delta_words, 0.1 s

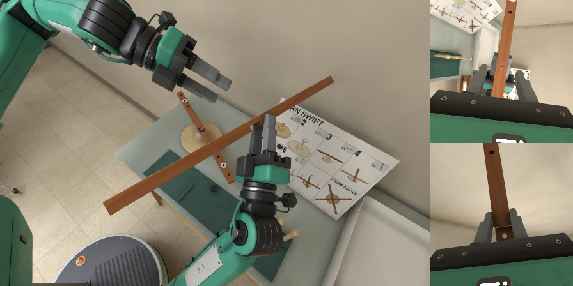R 111 305 265, 12 -34 93, -36 86 36, 30. L 13 254 304, 87 45 -20, 37 -86 -36, 50. Base. Camera 779, 3 82 58, 100 -4 0

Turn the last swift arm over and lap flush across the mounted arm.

R right 0 tipaway 0 close 30 L right 7 down 6 near 13 tipaway 0 B500500500
